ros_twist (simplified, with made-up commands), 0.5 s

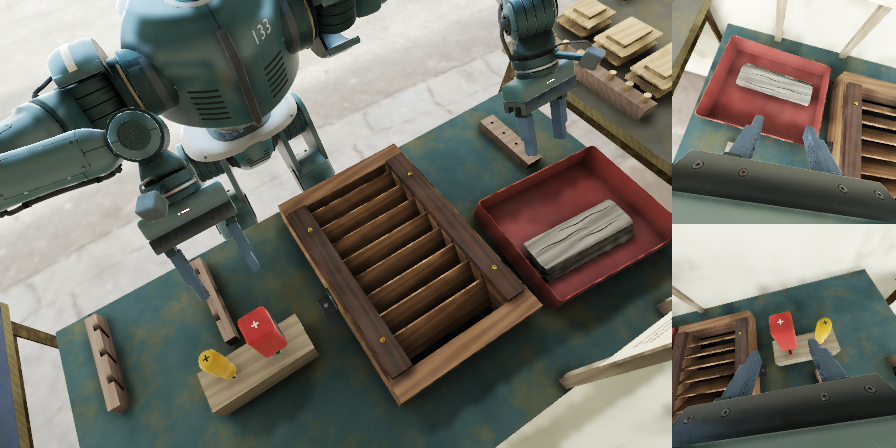R 428 -165 259, 70 1 -71, 1 -100 0, 66. L 462 415 188, 57 0 -82, 0 -100 0, 56. Base. Camera 695 -104 743, -46 19 -87, 51 86 -8

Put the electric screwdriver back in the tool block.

finished: true
